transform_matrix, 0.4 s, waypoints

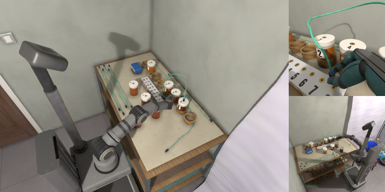R 646 324 101, -13 70 -70, 98 18 -1, 4, tips 12 26 105, 13 47 106, 6 38 53. Base. Camera 58 -501 1187, 30 61 -73, 90 -43 0
matrix: -0.117 0.984 -0.132 0.646 0.695 0.176 0.697 0.324 0.710 -0.011 -0.705 0.101; gripper: 0.004; thumb: 0.012 0.026 0.105; index: 0.013 0.047 0.106; middle: 0.006 0.038 0.053
base: 0.000 0.000 0.000

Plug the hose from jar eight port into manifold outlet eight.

matrix: -0.091 0.983 -0.158 0.646 0.661 0.178 0.729 0.322 0.745 -0.038 -0.666 0.093; gripper: 0.000; thumb: 0.013 0.041 0.101; index: 0.016 0.032 0.101; middle: 0.006 0.038 0.052
